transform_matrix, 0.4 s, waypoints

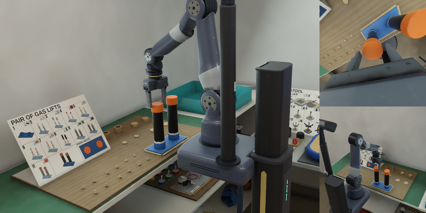R 398 -32 1069, 0 0 -100, -25 -97 0, 71. Base. Camera -616 1249 1589, 58 -75 -31, -80 -60 -6
matrix: 0.969 -0.246 -0.001 0.398 -0.246 -0.969 -0.004 -0.032 0.000 0.004 -1.000 1.069; gripper: 0.071
base: 0.000 0.000 0.000

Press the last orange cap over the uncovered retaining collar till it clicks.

matrix: 0.969 -0.246 -0.001 0.356 -0.246 -0.969 -0.004 -0.028 0.000 0.004 -1.000 1.130; gripper: 0.085
